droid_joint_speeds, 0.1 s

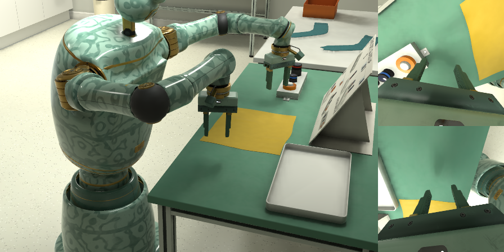R joints 117 23 -89 108 -116 112 -63, 469 -49 99, -1 0 -100, -92 -39 1, 50. L joints 116 78 -93 101 133 -118 30, 492 453 75, -1 0 -100, -55 -83 1, 68. Torso joints 167. Base. Camera 981 -1229 756, -41 80 -44, 89 45 0

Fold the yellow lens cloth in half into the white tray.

[-0.09, -0.62, -0.07, -0.64, -0.06, 0.00, 0.34, 0.55, -0.05, -0.06, 0.05, 0.25, 0.00, 0.00, -0.25, 0.39, 0.000, 0.000, 0.000, 0.00]
